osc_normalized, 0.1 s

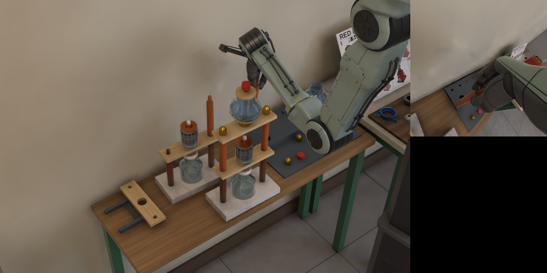R 566 -180 316, 3 8 -100, 29 -95 -7, 12, tips 21 39 148, 30 70 149, 8 70 150, -13 52 67. Base. Camera -410 994 1509, 53 -51 -68, -71 -71 -2

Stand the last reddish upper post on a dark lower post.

[-0.019, 0.126, 0.056, 0.033, -0.002, 0.019, 1.00, 0.000, 0.000, 0.000, 0.000, 0.000, 0.000, 0.000, 0.000, 0.000, 0.000, 0.000, 0.000, 0.000, 0.000, 0.000]
